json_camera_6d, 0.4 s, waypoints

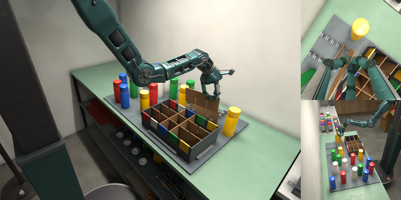R 318 -11 848, 29 86 41, -69 49 -54, 0, tips 0 -11 152, 5 3 151, -6 3 153. Base. Camera 632, 0 -85 -52
{"arm": {"position": [0.318, -0.011, 0.848], "rotation": [0.665, 0.130, -0.735, -0.689, 0.487, -0.537], "gripper": 0.000, "thumb": [0.000, -0.011, 0.152], "index": [0.005, 0.003, 0.151], "middle": [-0.006, 0.003, 0.153]}, "base": [0.000, 0.000, 0.000]}

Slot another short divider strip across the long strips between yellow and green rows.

{"arm": {"position": [0.303, -0.015, 0.819], "rotation": [0.889, -0.026, -0.457, -0.366, 0.559, -0.744], "gripper": 0.025, "thumb": [0.000, 0.013, 0.137], "index": [-0.020, -0.011, 0.130], "middle": [0.023, -0.013, 0.128]}, "base": [0.000, 0.000, 0.000]}
